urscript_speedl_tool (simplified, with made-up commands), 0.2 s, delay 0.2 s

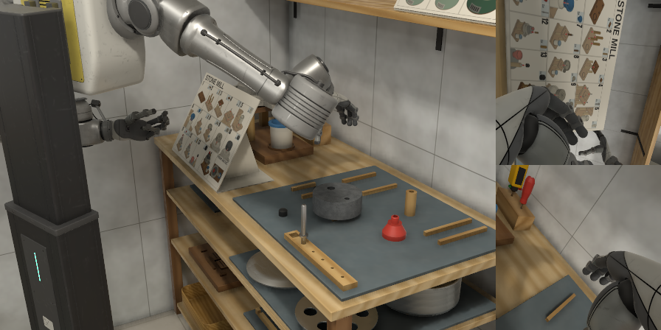R 217 533 1544, 3 100 7, 68 -7 73, 104, tips 7 -26 126, 25 128 125, 7 128 126, -11 129 122. L -280 491 1633, 78 -49 -40, -63 -53 -57, 29, tips 15 -28 134, 26 -73 135, 6 -74 135, -11 -44 71. Base. Camera 1520, -1 37 93, 100 3 0

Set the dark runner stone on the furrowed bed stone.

right: speedl(in_tool([-0.151, -0.150, 0.085, 0.10, -0.04, 0.18]), a=5)
right: rq_move(0)
right: set_thumb([0.000, 0.000, 0.000])
right: set_index([0.000, 0.000, 0.000])
right: set_middle([0.000, 0.000, 0.000])
right: set_ring([0.000, 0.000, 0.000])
left: speedl(in_tool([0.000, 0.000, 0.000, 0.00, 0.00, 0.00]), a=5)
left: rq_move(183)
left: set_thumb([0.000, 0.000, 0.000])
left: set_index([0.000, 0.000, 0.000])
left: set_middle([0.000, 0.000, 0.000])
left: set_ring([0.000, 0.000, 0.000])
set_base([0.000, 0.000, 0.00])
